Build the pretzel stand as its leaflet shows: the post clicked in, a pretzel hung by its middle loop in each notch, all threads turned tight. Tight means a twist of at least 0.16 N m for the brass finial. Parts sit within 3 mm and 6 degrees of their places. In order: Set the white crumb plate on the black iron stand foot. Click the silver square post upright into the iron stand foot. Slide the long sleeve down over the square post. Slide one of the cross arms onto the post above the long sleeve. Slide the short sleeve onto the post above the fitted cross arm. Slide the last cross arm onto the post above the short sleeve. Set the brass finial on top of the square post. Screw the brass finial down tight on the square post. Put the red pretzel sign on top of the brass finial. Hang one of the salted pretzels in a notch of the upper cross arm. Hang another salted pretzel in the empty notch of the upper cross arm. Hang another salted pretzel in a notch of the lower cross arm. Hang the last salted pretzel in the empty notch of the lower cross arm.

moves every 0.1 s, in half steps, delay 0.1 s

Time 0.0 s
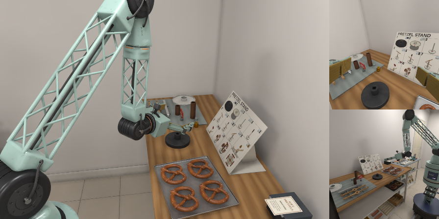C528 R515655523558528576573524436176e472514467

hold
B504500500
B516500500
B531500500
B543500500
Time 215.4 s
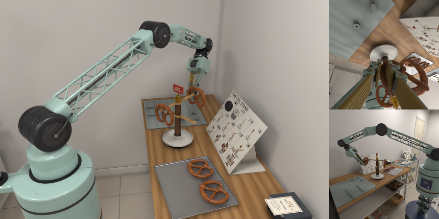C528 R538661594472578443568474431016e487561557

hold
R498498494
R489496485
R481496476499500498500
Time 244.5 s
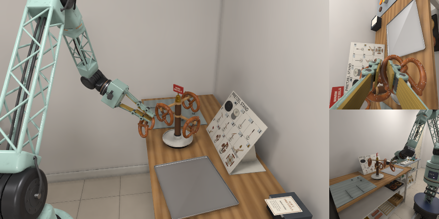C528 R478653521582552475447585502019e405508480

R475502528516518491500
R466506543520526487500
R467510545520526487500
R473512544522526486500
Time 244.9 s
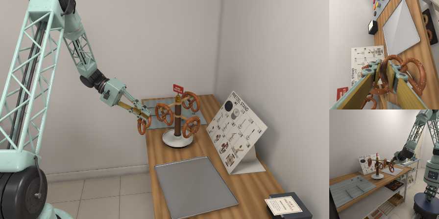C528 R472654528581549468456587522019e402516487

R477512543524526485500
R483512542522524486500
R487512540522524486500
R493514540525524487500
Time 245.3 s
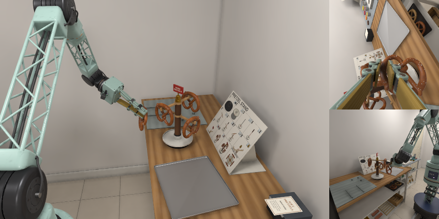C528 R468657537579547460471585544019e400526495

R497516538525524487500
R499516538525524487500
R501516539525524487500
R504516535525524487500
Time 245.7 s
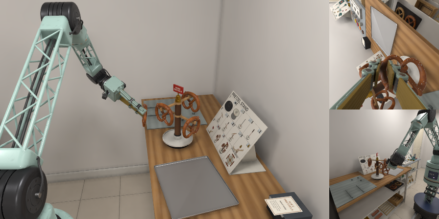C528 R467660546574548453490577564019e402536502

R507516536525524487500
R509518535525524487500
R509518535524522485500
R510518533524522485500
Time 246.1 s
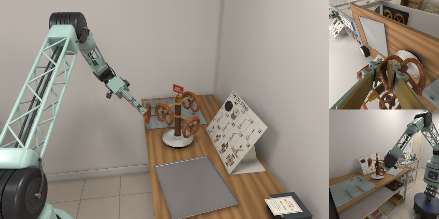C528 R468664554569550448511564576019e405546507

R510518533525522487500
R512518532525524487500
R512518532526524484500
R512518532524522485500
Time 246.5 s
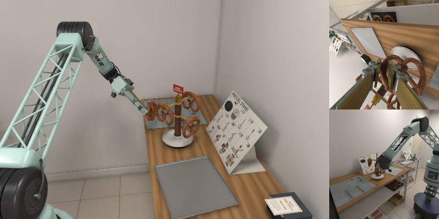C528 R471668561564553445532547582019e409555511

R511518530524522485500
R511518530524524485500
R513518529524524485500
R513518529524524485500
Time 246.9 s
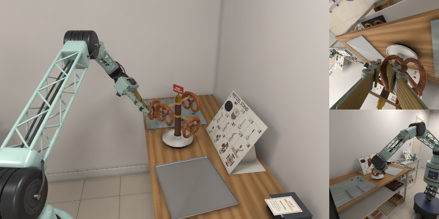C528 R473671568559556442552528581019e413564515

R512518528524524485500
R512520528524524485500
R511520526523524483500
R509514520519518488500
